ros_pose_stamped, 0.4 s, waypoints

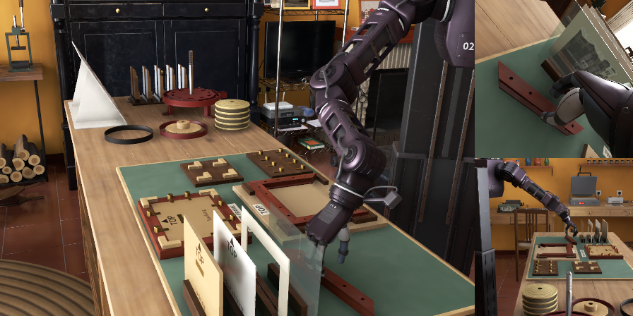R 549 -324 57, -10 11 -99, 66 -73 -14, 38, tips 12 14 104, 20 64 105, 5 64 105, -8 33 55, -18 33 50. Base. Camera 1377 -367 568, -92 -15 -35, -17 99 2
pose: {position: {x: 0.5488, y: -0.3238, z: 0.0572}, orientation: {x: -0.931, y: -0.359, z: 0.026, w: 0.067}}
gripper: {position: 0.0376}
thumb: {thumb_x: 0.0124, thumb_y: 0.0139, thumb_z: 0.1041}
index: {index_x: 0.0202, index_y: 0.0641, index_z: 0.1053}
middle: {middle_x: 0.0050, middle_y: 0.0640, middle_z: 0.1052}
ring: {ring_x: -0.0080, ring_y: 0.0335, ring_z: 0.0550}
little: {little_x: -0.0176, little_y: 0.0329, little_z: 0.0499}
base: {forward: 0.0000, left: 0.0000, turn_left: 0.000}

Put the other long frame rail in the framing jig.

pose: {position: {x: 0.5482, y: -0.3253, z: 0.0281}, orientation: {x: -0.932, y: -0.355, z: 0.025, w: 0.063}}
gripper: {position: 0.0379}
thumb: {thumb_x: 0.0127, thumb_y: 0.0140, thumb_z: 0.1041}
index: {index_x: 0.0202, index_y: 0.0646, index_z: 0.1047}
middle: {middle_x: 0.0050, middle_y: 0.0639, middle_z: 0.1052}
little: {little_x: -0.0178, little_y: 0.0332, little_z: 0.0493}
base: {forward: -0.0001, left: -0.0001, turn_left: 0.000}
